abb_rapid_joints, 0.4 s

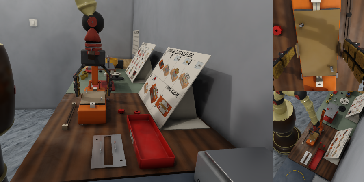R joints 22 21 41 97 1 21 -92, 481 -179 76, -1 1 -100, -94 35 1, 111. Torso joints 259. Base. Camera 242 -908 312, 50 82 -28, 86 -51 5
MoveAbsJ [21.9,21.0,41.1,97.0,0.6,21.4,-92.1], vmax, fine, tool0;
g_MoveTo 111.4;
Set_torso [258.7];
Set_base [0.0,0.0,0.0];

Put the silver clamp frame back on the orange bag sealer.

MoveAbsJ [23.8,18.9,39.9,97.8,0.6,23.8,-94.0], vmax, fine, tool0;
g_MoveTo 71.3;
